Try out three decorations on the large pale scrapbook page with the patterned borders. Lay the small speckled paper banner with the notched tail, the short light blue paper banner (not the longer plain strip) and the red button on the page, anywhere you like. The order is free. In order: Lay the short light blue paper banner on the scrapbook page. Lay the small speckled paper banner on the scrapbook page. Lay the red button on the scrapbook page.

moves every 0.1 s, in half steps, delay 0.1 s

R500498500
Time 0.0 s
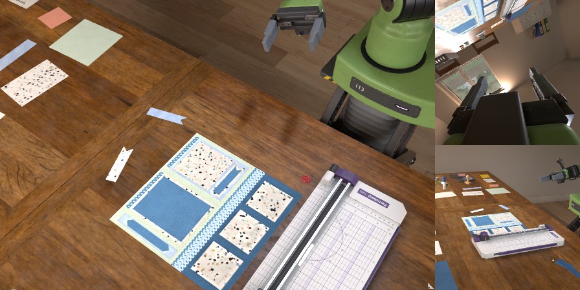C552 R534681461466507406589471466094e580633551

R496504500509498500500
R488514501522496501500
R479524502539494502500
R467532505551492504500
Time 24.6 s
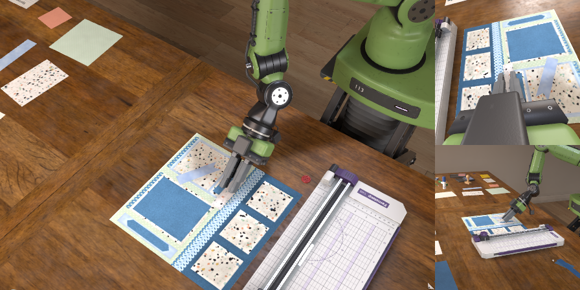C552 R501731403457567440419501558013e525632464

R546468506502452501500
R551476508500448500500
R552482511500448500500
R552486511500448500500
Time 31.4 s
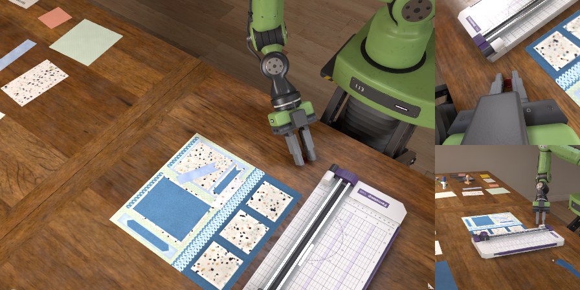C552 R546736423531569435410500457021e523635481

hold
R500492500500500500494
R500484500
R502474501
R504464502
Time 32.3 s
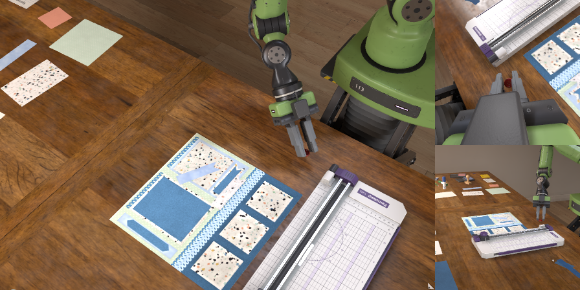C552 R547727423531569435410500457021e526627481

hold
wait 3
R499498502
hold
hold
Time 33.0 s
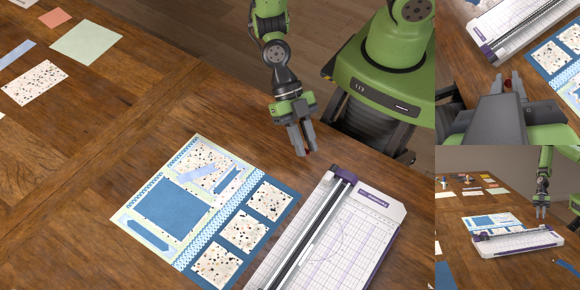C552 R546727423531569435410500457021e526627481

hold
R488486488499508502500
R473478472499520502500
R456480456500532500500
R442490443498542499500
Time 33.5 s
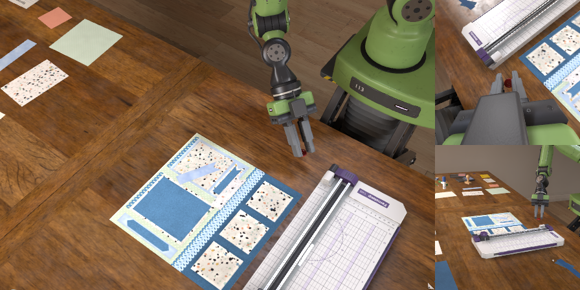C552 R543725421526569433407500464021e527625481

R434502437498550499500
R433512439497552501500
R439524446499546502500
R452532456499536502500
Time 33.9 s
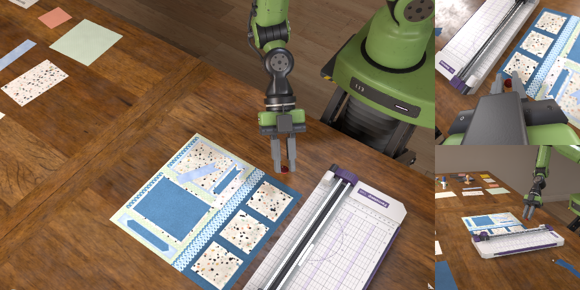C552 R530725408503568427400501496021e526627474

R470536473500520500500
R486534487
R496526498
R501514503499500502512
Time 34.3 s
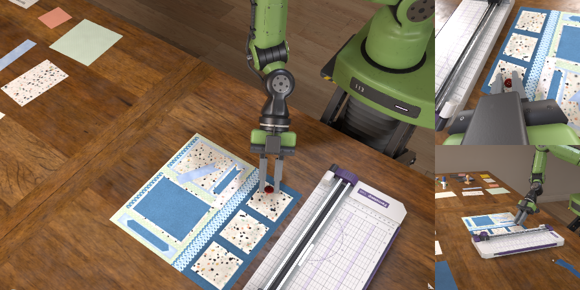C552 R523733401491568428401501513021e523634468

R501504503
R502500501
hold
hold
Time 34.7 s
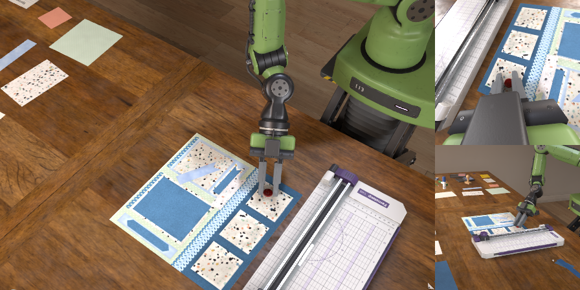C552 R523735401491568427401500513022e523637468

hold
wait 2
R501482503
R502464505500500500540
R503444512500500500540
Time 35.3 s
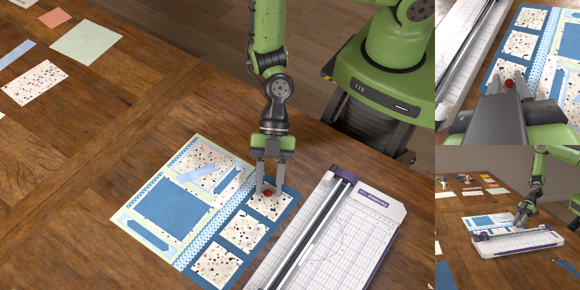C552 R523734401491568427401500513033e523636468

R504432520500500500540
R507428534500500500540
R508430545500500500539
R507440547
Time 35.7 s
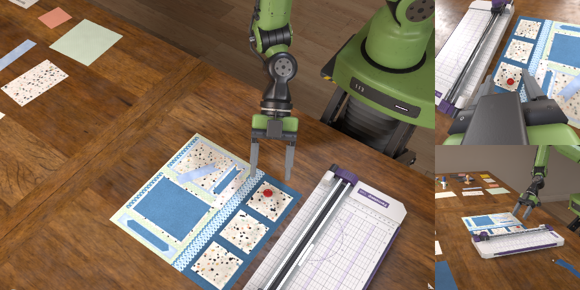C552 R523721405490568428401500513069e528622471

R507454543e527458541
R505470533e520474533
R504480524e514484522
R502490514e506492511
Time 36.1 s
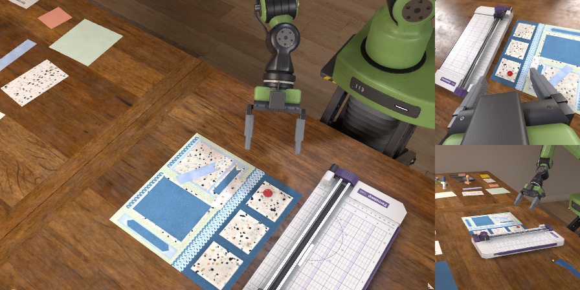C552 R524711415490568428401500513094e535612480

R502496505
hold
hold
hold
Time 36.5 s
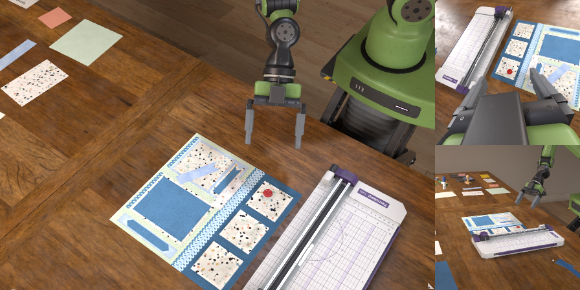C552 R524710416490568428401500513094e535612481

hold
hold
hold
hold
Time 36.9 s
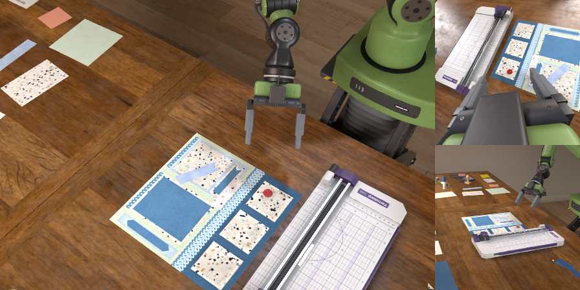C552 R524710416491568427401500513094e535612481

hold
hold
hold
hold
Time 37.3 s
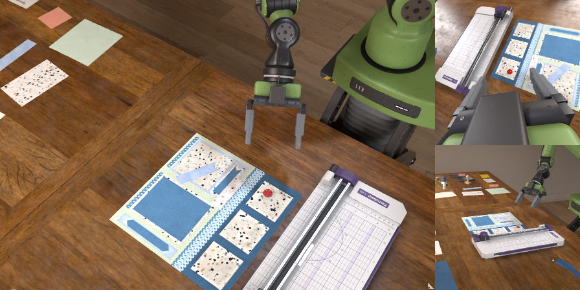C552 R524710415491568427401500513094e535612481

done
